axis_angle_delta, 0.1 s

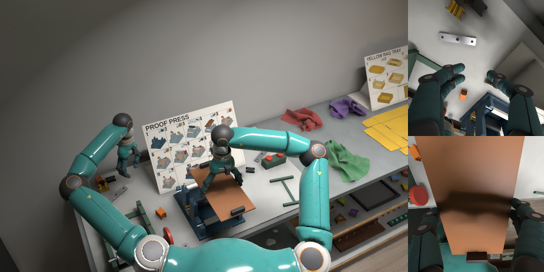R 379 24 214, 0 -2 -100, 45 -89 2, 126, tips 0 -76 145, 12 68 147, -12 68 147. L 534 386 141, 0 0 -100, 88 -48 0, 39, tips 0 29 145, 12 -28 147, -12 -28 147. Base. Camera -531 54 1177, 78 3 -63, 3 -100 0

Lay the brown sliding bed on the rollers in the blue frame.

right position: -0.4 0.8 -5.6; rotation: 0.30 0.29 0.91 1.2; gripper: 11.2; thumb: 0.0 1.8 0.5; index: 0.0 -1.4 0.3; middle: 0.0 -1.2 0.3
left position: 1.5 5.5 -1.6; rotation: 0.03 -0.05 -1.00 8.5; gripper: 3.9; thumb: 0.0 0.0 0.0; index: 0.0 0.0 0.0; middle: 0.0 0.0 0.0
base: 0.0 0.0 0.0
